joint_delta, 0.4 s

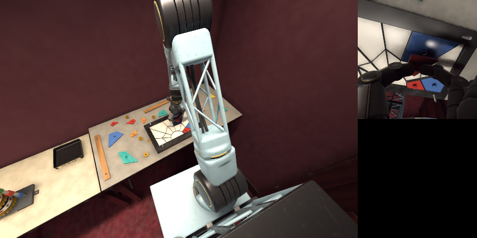R joints -5 32 -13 125 16 24 51, 581 -66 926, 2 -1 -100, 30 -95 2, 7, tips 0 -17 157, 30 126 155, 0 13 160, -30 127 155. Torso joints 561. Base. Head -24 52. Camera 9 173 1706, 57 -25 -79, -40 -92 0

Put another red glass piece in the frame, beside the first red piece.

R485503506565534435534493t500513493i500500501m500479486r500500501 B500500500
